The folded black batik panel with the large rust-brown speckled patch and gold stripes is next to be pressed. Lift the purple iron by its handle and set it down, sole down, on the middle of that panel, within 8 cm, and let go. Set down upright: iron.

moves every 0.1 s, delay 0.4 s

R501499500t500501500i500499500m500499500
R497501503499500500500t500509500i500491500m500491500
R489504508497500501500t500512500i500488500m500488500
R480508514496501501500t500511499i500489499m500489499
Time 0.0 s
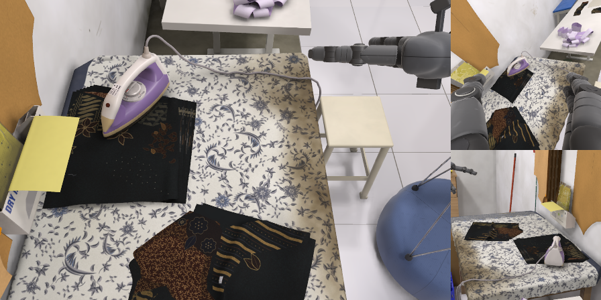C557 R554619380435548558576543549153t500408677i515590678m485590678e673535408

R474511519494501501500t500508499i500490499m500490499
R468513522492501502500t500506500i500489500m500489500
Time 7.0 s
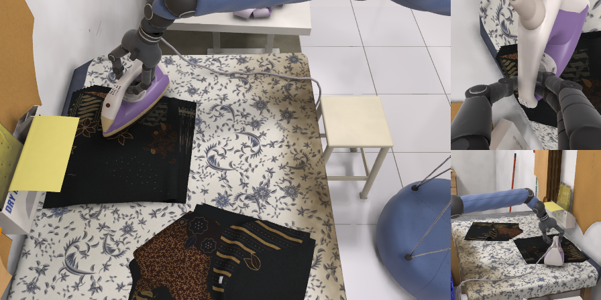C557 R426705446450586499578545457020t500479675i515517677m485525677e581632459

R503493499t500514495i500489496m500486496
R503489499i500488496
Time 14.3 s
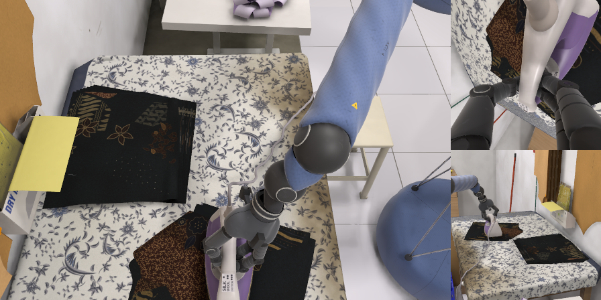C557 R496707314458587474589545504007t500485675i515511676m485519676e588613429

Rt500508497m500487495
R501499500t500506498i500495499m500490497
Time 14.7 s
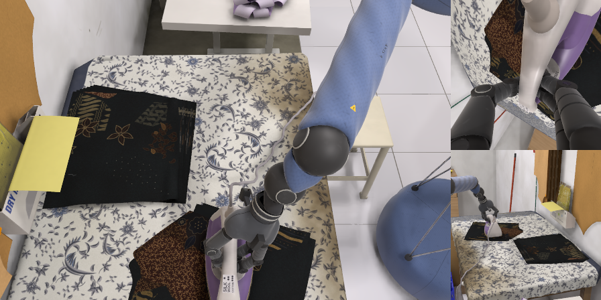C557 R496709314458587474589545504002t500488674i515508675m485516676e588614429

R502496500t500497500i500503500m500504500
Rt500496500i500504500m500504500
Rt500495500i500504500m500504500
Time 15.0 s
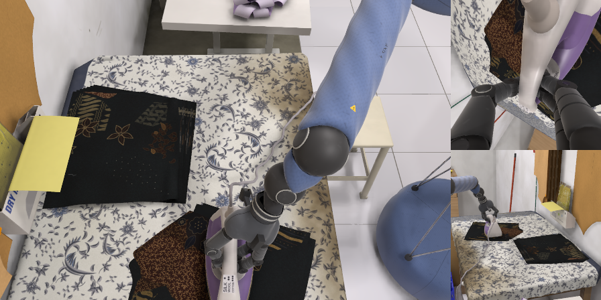C557 R496709314458587474589545504000t500488674i515507675m485515676e588614429

Rt500485501i500518501m500513500
R501498500t500477502i500525502m500523501
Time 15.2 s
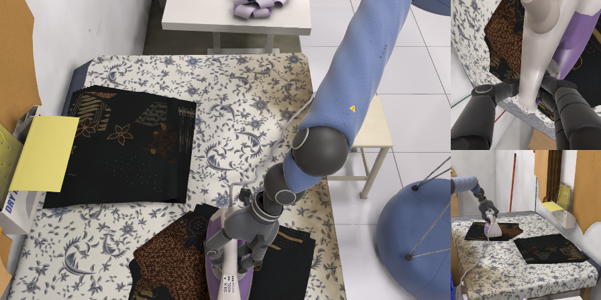C557 R496709314458587474589545504002t500488674i515508676m485516676e588614429

R502497500t500473502i500526502m500529501
R505494502t500473501i500537502m500527501
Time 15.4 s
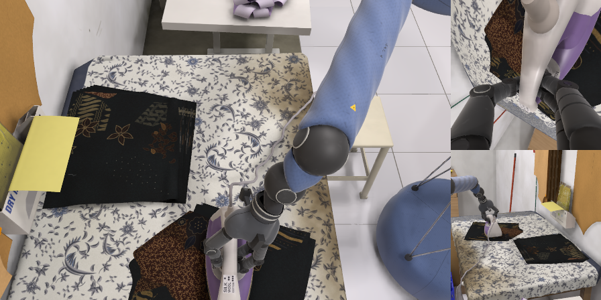C557 R496709314458587474589545504008t500485674i515511676m485520677e588614430

R507491503i500539500m500515500
R510485506i500538500m500504500
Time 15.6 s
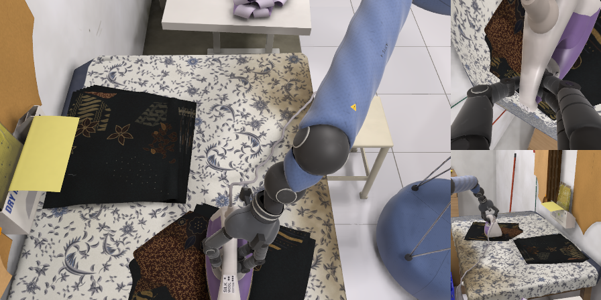C557 R496708314458587474589545504018t500479675i515516676m485524677e588614430

R512479507i500518499e505485512
R514469510500500501500i500496501m500499500
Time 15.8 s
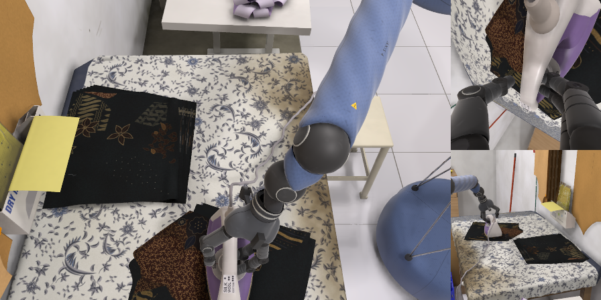C557 R496707314458587474589545504050t500462676i515527676m485541678e588613430

R517465510i500489501
R517465510i500490501
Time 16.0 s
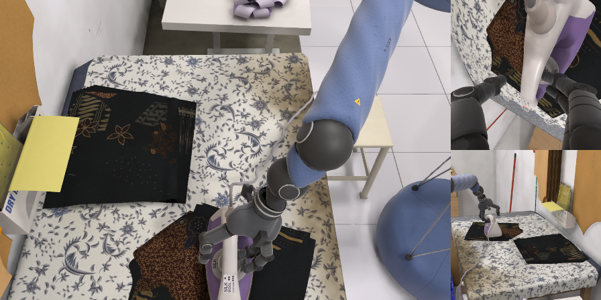C557 R498705315458587474589544504082t500447677i515547678m485555678e588612431

R516468509
R514472508
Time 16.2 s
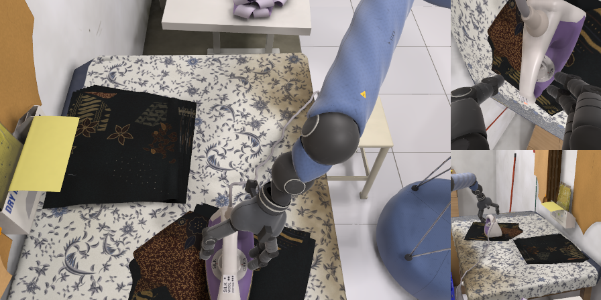C557 R500702317458587474589545504094t500445677i515566677m485555678e589608433

R512475506
R510478505
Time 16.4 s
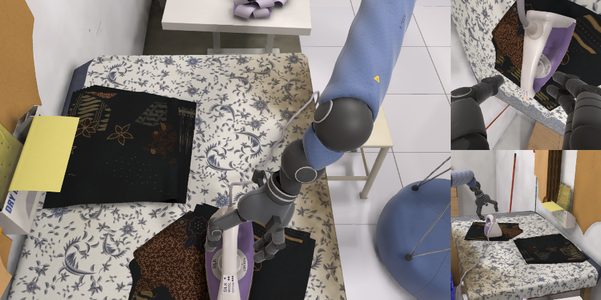C557 R503695319457586474589546504090t500445677i515560678m485555678e591603437

R509484504
R505491502
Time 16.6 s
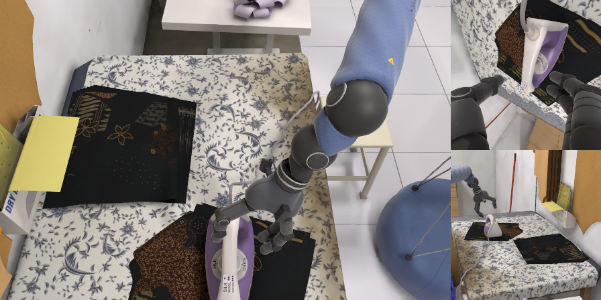C557 R507688321457586473589546504088t500444677i515555678m485555678e593599440

hold
R501498499
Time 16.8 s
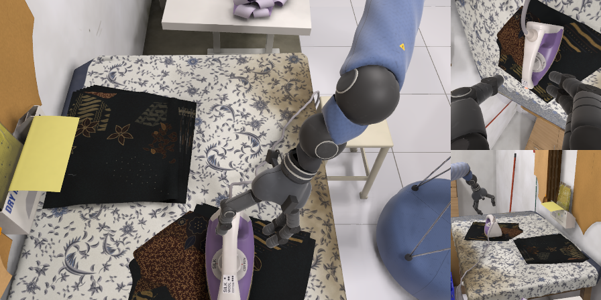C557 R509683322457586473589546504088t500444677i515555678m485555678e594596443

hold
R501499498
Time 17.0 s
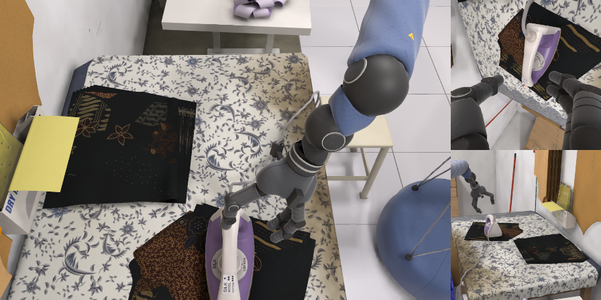C557 R511679324457586474589545504088t500444677i515555678m485555678e595594444

R498505493
R494513487e496510484
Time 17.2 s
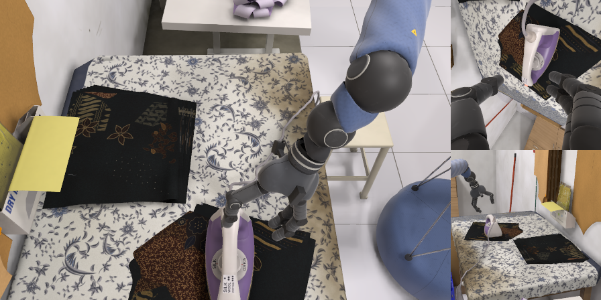C557 R511679324457586474589545504088t500444677i515555678m485555678e595593444

R490521482e494515478
R488526480e492520476
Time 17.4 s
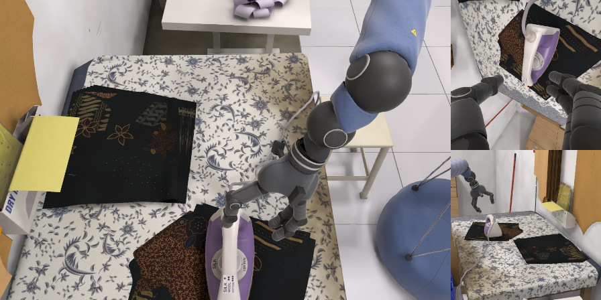C557 R511679324457587474589545504088t500444677i515555678m485555678e596593444

R486528481e491524477
R486527482e492524478
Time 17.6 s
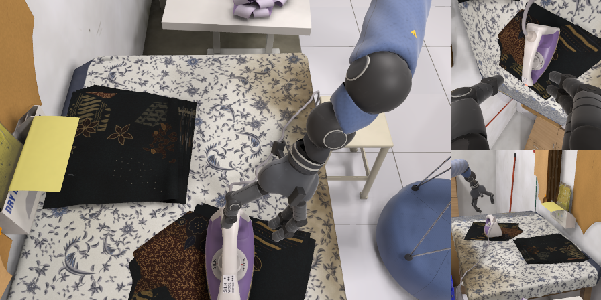C557 R511679323457587474589545504088t500444677i515555678m485555678e595594443

R488524485e493522481
R491521489e494519485
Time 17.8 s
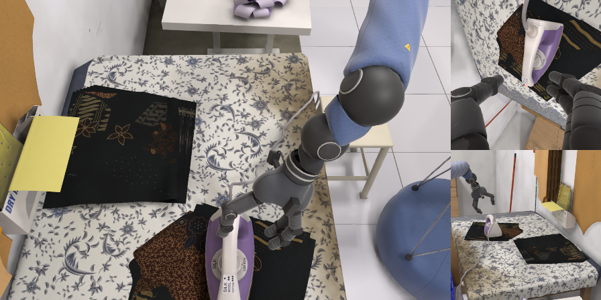C557 R508684319458587474589545504088t500444677i515555678m485555678e594596439

R493516492
R495512495
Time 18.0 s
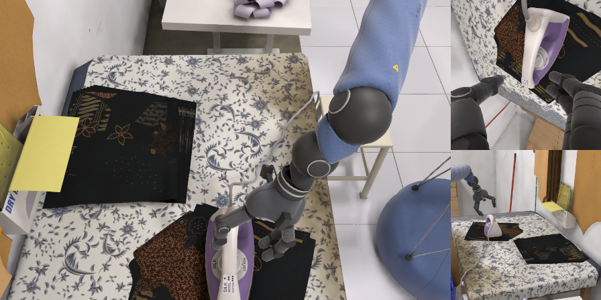C557 R505690315458587474589545504088t500444677i515555678m485555678e593600434

R497505498
R500502499
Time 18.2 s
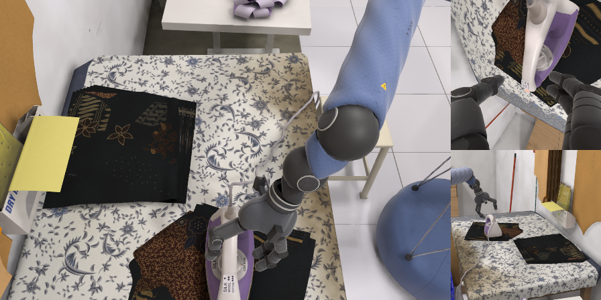C557 R502695312458587474589545504088t500444677i515555678m485555678e591605429

hold
hold
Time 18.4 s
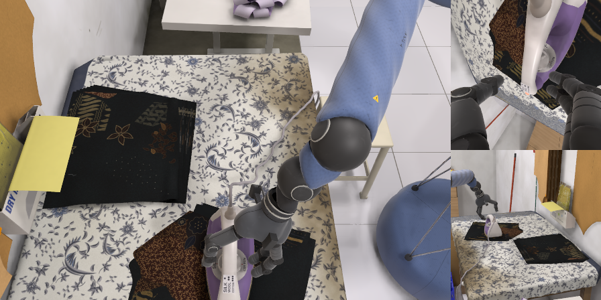C557 R500699311458587474589545504088t500444677i515555678m485555678e591607427

R499503498
R497508497
